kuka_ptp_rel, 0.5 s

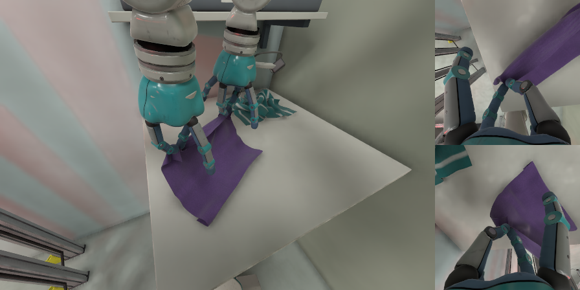R joints 93 33 -101 92 -88 56 119, 474 -65 122, 11 10 -99, -74 68 -1, 0, tips 0 -3 124, 76 0 122, 0 6 123, -75 0 122. L joints 88 25 -91 108 -102 81 59, 359 42 122, 12 11 -99, 74 -68 1, 0, tips 0 5 123, 75 0 122, 0 -7 123, -76 0 122. Torso joints 496. Base. Head -6 42. Camera 160 -9 296, 74 -8 -67, -10 -99 0

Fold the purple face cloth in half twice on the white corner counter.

R: PTP_REL {A1 -0.73, A2 -1.55, A3 -0.08, A4 -2.14, A5 -0.59, A6 -0.71, A7 -0.32}
L: PTP_REL {A1 -0.62, A2 0.49, A3 -0.77, A4 -0.61, A5 -0.82, A6 -0.47, A7 -0.90}
L: GRIP(0.1)
